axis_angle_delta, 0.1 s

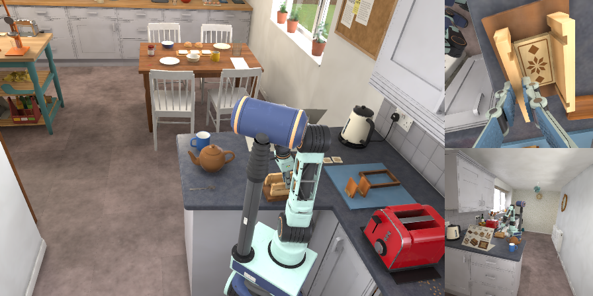R 358 159 997, 19 -20 -96, 69 73 -1, 13. Base. Camera -787 -167 2020, 69 42 -59, 56 -82 7

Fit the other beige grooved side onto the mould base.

position: 0.0 0.0 -0.5; rotation: 0.23 -0.80 0.56 0.1; gripper: 0.0
base: 0.0 0.0 0.0
